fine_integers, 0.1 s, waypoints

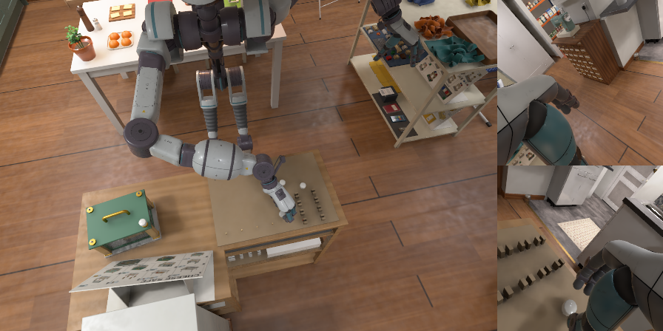R 724 210 74, 0 -1 -100, 88 48 0, 40, tips 21 28 153, 34 88 155, 9 89 154. L 267 739 409, 0 1 -100, -38 -92 -1, 119, tips 22 14 152, 30 -130 154, 6 -130 154. Base. Camera 1173 58 1210, -52 3 -86, 12 99 -4
72444,20985,7376,15955,27035,-109,4025,2105,2756,15297,3359,8777,15461,940,8865,15413,26680,73901,40936,-30721,6064,84,11900,2153,1360,15192,2990,-12960,15360,580,-13013,15448,0,0,0

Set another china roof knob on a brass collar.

72444,20985,6976,15994,27032,-126,3972,1974,2707,15306,3361,8727,15465,942,8871,15409,26640,73879,40942,-30744,6088,11,11900,2153,1360,15192,2990,-12960,15360,580,-13013,15448,15,48,-6
